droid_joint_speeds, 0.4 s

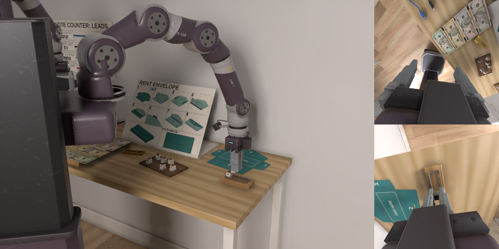R joints 70 61 33 61 0 25 62, 210 -610 65, 0 -1 -100, -75 67 -1, 16. L joints -23 44 3 89 0 44 23, 487 10 290, 0 0 -100, 0 -100 0, 94. Torso joints 824. Base. Camera -897 -263 614, 94 -15 -32, -16 -99 -1

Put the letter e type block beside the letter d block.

[-0.01, 0.06, -0.01, -0.04, 0.00, -0.01, 0.01, 1.00, 0.00, 0.00, 0.00, 0.00, 0.00, 0.00, 0.00, 0.00, 0.000, 0.000, 0.000, 0.000]
